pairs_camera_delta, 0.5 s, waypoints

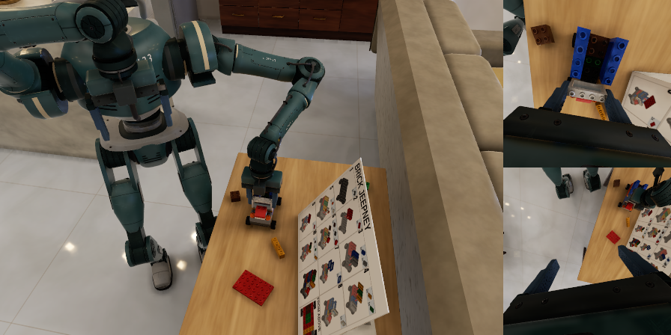R -221 -81 694, 3 71 70, 95 -25 21, 110. L 33 103 1089, 3 71 70, 97 14 -19, 63. Base. Camera 929, -3 -71 -70

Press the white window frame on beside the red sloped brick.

R: position x=+0 y=+1 z=+0 | L: position x=+2 y=+6 z=+9 rotation rx=+0.2 ry=-0.1 rz=+0.0 grip=-10 | base forward=+0 left=+0 turn_left=+0.0
